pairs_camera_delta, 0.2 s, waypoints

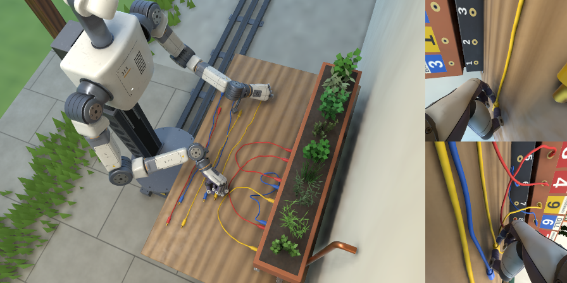R 16 238 1462, -10 94 31, 97 16 -19, 2, tips 17 34 106, 18 58 108, 7 43 65, -10 41 58, -22 41 52. L 261 -247 1662, 38 -34 86, -90 -34 26, 3, tips 18 -34 106, 19 -58 108, 6 -44 67, -9 -40 60, -21 -40 54. Base. Camera 1422, -10 -42 -90

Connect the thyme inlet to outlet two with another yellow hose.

R: position x=+8 y=-18 z=-15 rotation rx=+0.0 ry=+0.1 rz=+0.3 grip=-2 thumb thumb_x=+1 thumb_y=+10 thumb_z=-5 index index_x=+2 index_y=-10 index_z=-6 middle middle_x=+0 middle_y=+1 middle_z=-2 ring ring_x=+0 ring_y=+1 ring_z=-1 little little_x=+0 little_y=+1 little_z=-2 | L: position x=+8 y=+0 z=-23 rotation rx=+0.0 ry=-0.2 rz=-0.4 grip=-2 thumb thumb_x=+0 thumb_y=-3 thumb_z=-2 index index_x=+1 index_y=+6 index_z=-2 middle middle_x=+0 middle_y=+0 middle_z=-3 ring ring_x=+0 ring_y=-1 ring_z=-2 little little_x=+0 little_y=-1 little_z=-2 | base forward=+0 left=+0 turn_left=+0.0
